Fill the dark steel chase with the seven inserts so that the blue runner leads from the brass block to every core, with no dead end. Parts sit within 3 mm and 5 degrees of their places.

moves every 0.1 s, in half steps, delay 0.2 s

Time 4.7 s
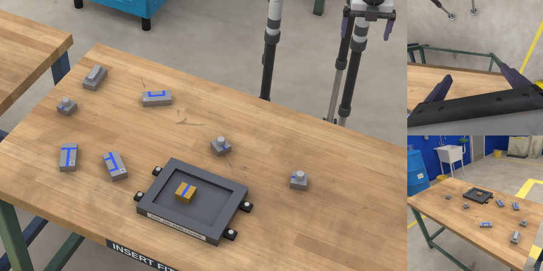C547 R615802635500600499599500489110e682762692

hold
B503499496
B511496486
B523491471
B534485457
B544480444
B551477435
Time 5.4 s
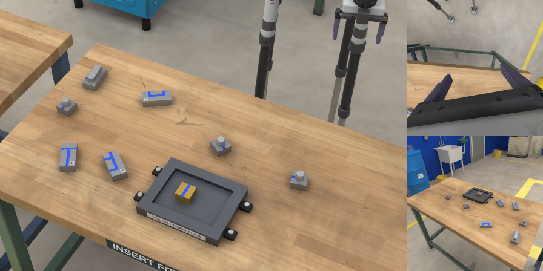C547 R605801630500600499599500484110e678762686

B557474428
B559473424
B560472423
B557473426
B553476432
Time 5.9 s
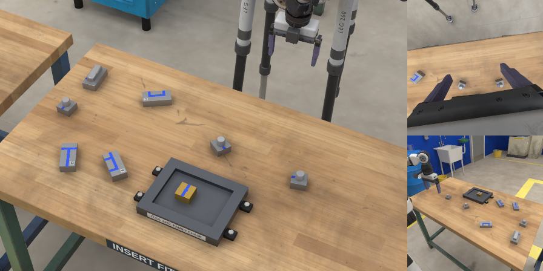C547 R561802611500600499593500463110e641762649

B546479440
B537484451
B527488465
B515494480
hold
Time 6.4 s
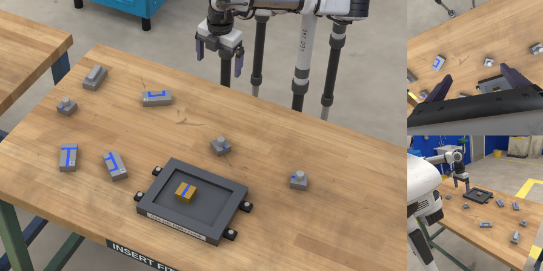C547 R508802602500600500581499442110e598762621

hold
hold
hold
hold
hold
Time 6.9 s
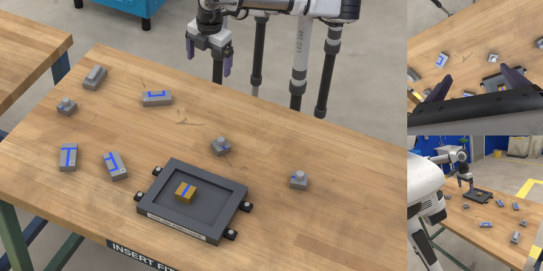C547 R504801603500600499580500440110e591762618

hold
R489500495500492500497
R475500491500484500500
R450500483500468500500e457472472
R429500475500452500500e436484448
R406500465500438500500e414496428
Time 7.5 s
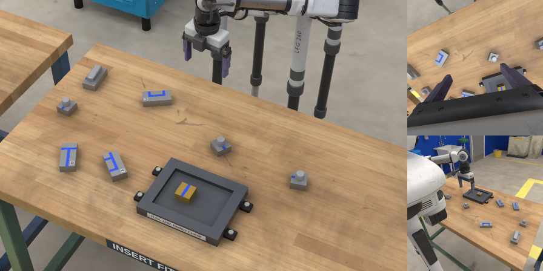C547 R501802602500600500583500445110e589760616

R393502459500430500500e398504422
R387502457500424500500e390500431
R385502460498422500500e387506437
R385504458498422500500e386500451
R385512458498424500500e387512455
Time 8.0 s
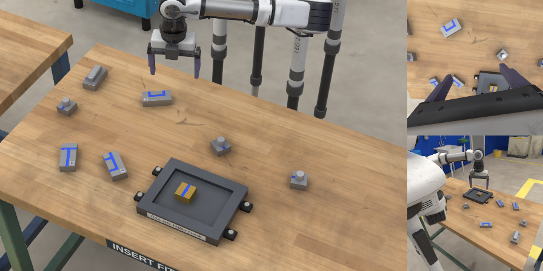C547 R478802594500600500600500494107e567758601

R385530458498422500500e390514465
R385550458498422500500
R385572458498422500500
R385586458498424502500
R387596457498424502500
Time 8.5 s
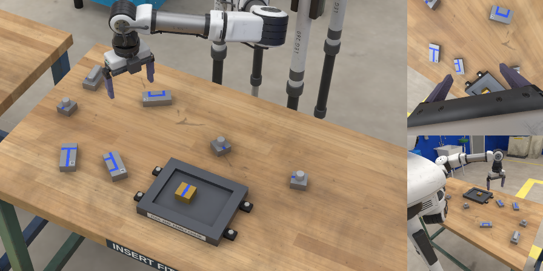C547 R452806585501600500585499552107e538760591

R387598457498424502500
R391598459498426500500
R397596460498430500500
R416590466498442502500
R437582476496458502500
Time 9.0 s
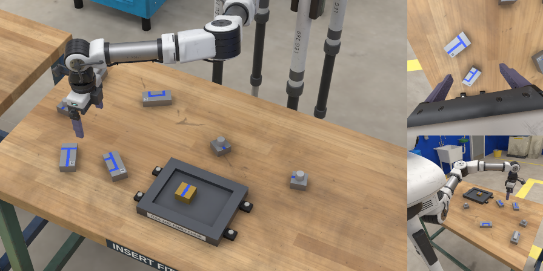C547 R421829574501600501529499596107e509770590

R464560486498476502500
R483538494498488502500
R498518496
R500508498
R500504498
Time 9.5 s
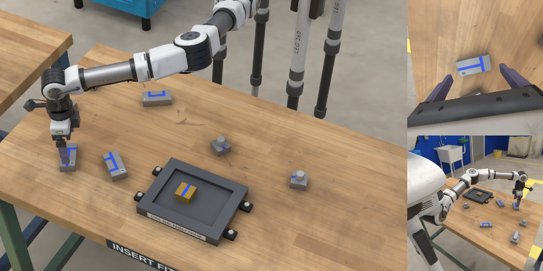C547 R406847569500600500496500600107e493781592

hold
hold
hold
R498510500
R498522500
R498534500500502498500
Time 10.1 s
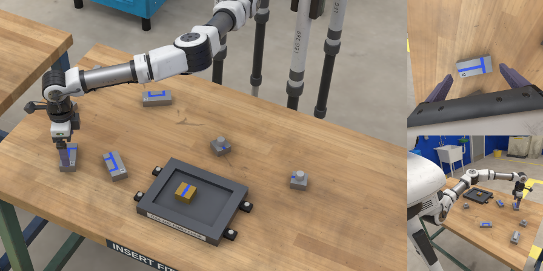C547 R406848569500600500496500600107e494781592

R500536498
R498530498
R500522498
R500512500
hold
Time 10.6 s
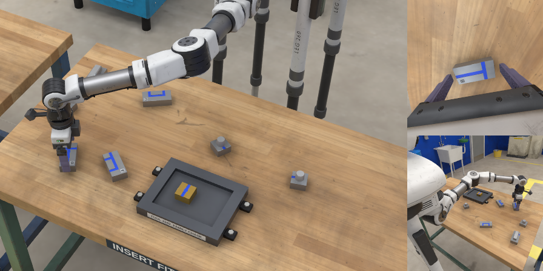C547 R406855569500600500497500600107e492785592

hold
R500500500
hold
R500500500500500500468
hold
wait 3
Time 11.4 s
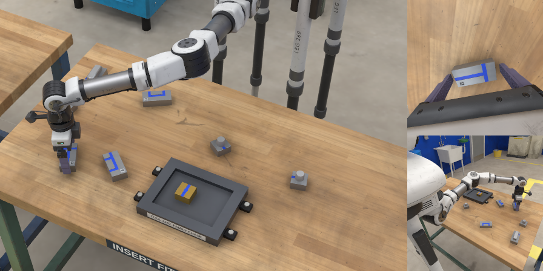C547 R406857569500600500497500600106e492786592

hold
R502492500
R504480500500498500500
R512454495500488500500
R527422487500476502500
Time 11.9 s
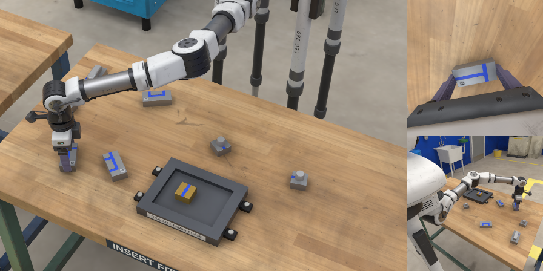C547 R406857569501600500497500600087e492786592

R548406477500462502500
R567416469500446500500
R580442462500434500500
R588470457500426500500
R592486456500424500500
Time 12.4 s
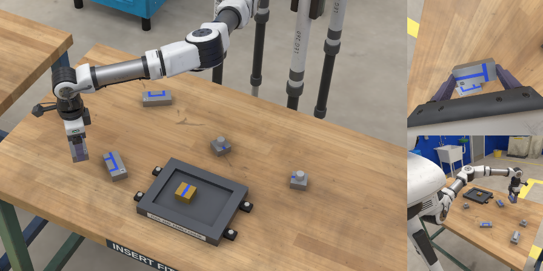C547 R417840564500600500466500594087e501776590

R594494456500424500500
R594494456498424500500
R594494456500424500500
R592494458500424500500
R592494456500424500500
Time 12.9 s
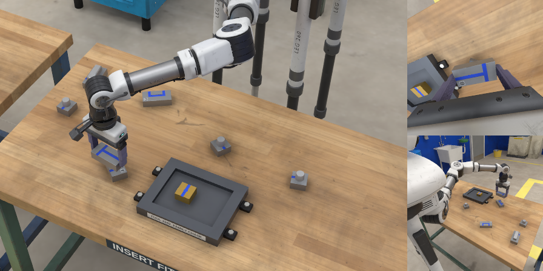C547 R439838552500600500415500553087e520770588

R592494458500424498500
R594496456500424498500e557494506
R592494456498424498500e561504506
R594494456498424500500e559502508
R592494458500424500500e549494511
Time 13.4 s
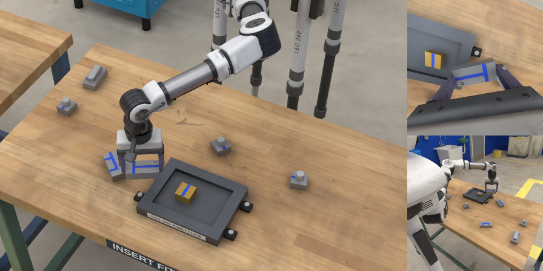C547 R462838541500600500401500489087e536767589

R594494458500424500500e544490514
R590494459500426500500e537490512
R588494459498430500500
R577498464498438498500
R560504474500452498500
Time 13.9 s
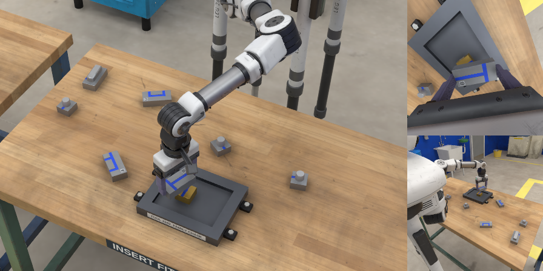C547 R483838530500600500424500435087e549766591

R539512484500468500500
R519516492500484500500
R508514497500494500500
R500506500
R500500502
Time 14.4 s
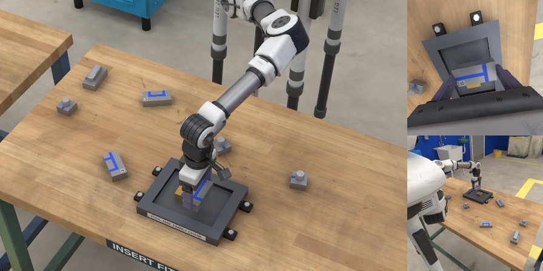C547 R496841523500600500454500411087e553767592

R500496502
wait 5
R500494502
hold
hold
hold
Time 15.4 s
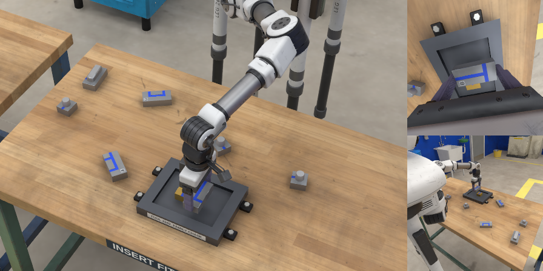C547 R496843524500600500454500411087e554768592

R500496502
R500500502500498500500
R500504502
R498508502
R498508502
R500508502
R500506500
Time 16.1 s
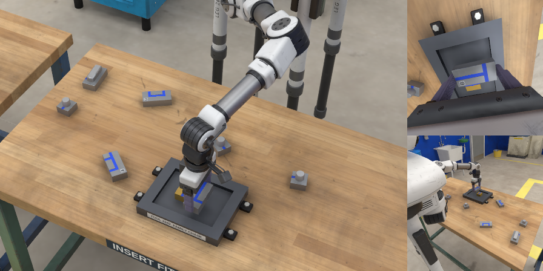C547 R496844524500600500455500411087e554768591

R500506500
R500504500
R500506502
R500506502
R500506502
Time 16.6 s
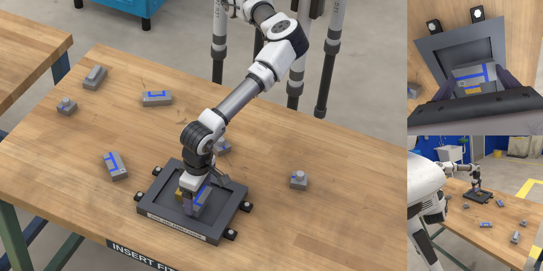C547 R496847524500600500454500411087e554770591

R498506500
R498506498
R498506498
R498506498
R496506500
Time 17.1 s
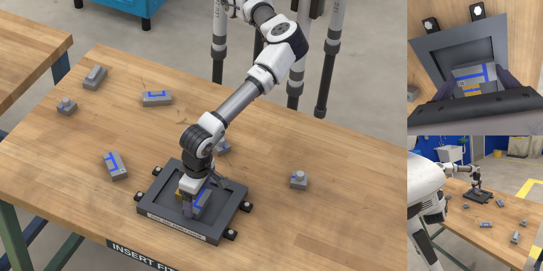C547 R496850524500600500454500411087e553771590

R498502500
hold
hold
R500502502500500500514
hold
hold
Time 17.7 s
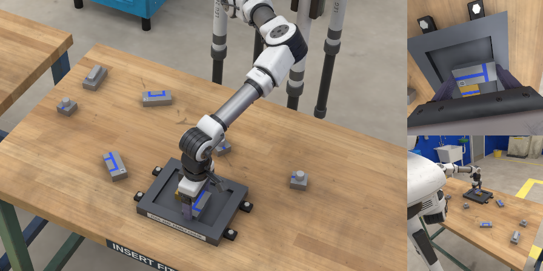C547 R495852524500600500454500411087e553772590

hold
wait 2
R500496500
R500484500
R498468500
R496450500
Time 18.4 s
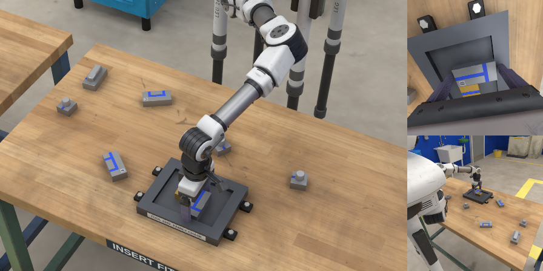C547 R495852524500600500454500411101e553772590

R490444505500504500500
R473458515500510500500
R451478529500518500500
R422492544500528500500
R403498554500534500500
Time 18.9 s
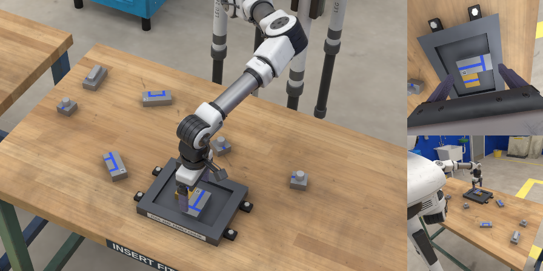C547 R493842525500600500452500412101e552767591

R390502564500538500500e462514486
R388502566500540500500e456522482
R386502566502542500500
R386500564502542500500
R390504564500540500500
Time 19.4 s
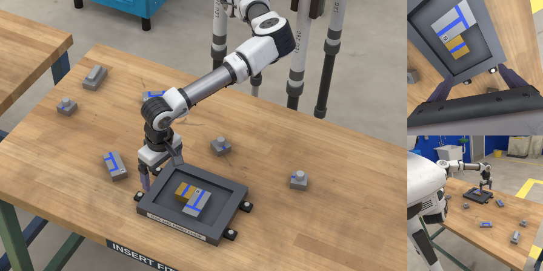C547 R470841539500600500429500430101e544768589

R399510559500536500500
R418526547500528502500
R441540534500520502500
R468540519500512500500
R485530508
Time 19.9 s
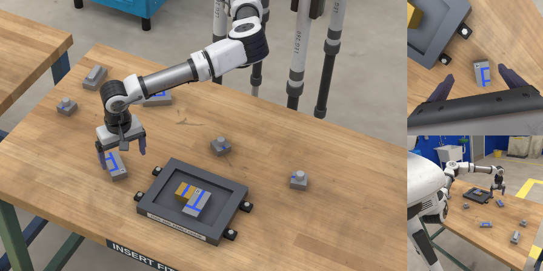C547 R446842554501600500411501455101e527770587

R496516500
R500508500
hold
hold
hold
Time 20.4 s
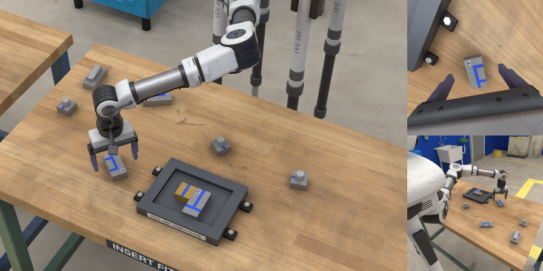C547 R440850558500600500408500461101e524774586

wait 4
R500508498500500500462
R500516498
R500526500
R500528500
R500524500
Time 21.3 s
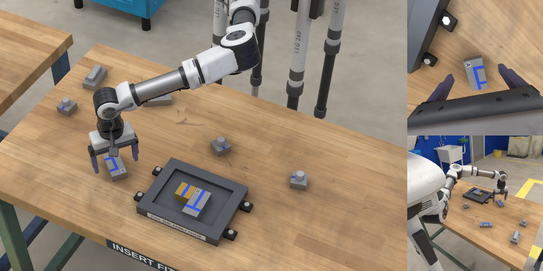C547 R440852557500600500408500461098e524775586

R498516500
R498508500
hold
hold
hold
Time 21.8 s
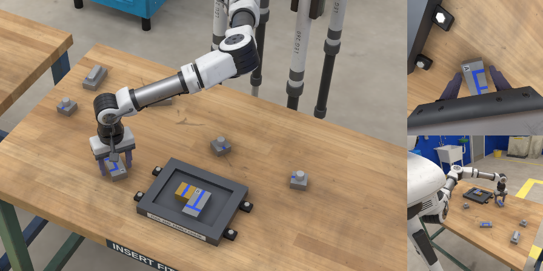C547 R440856557500600500408500461063e523777586

R502500500500502500468
hold
hold
hold
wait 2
R498492500
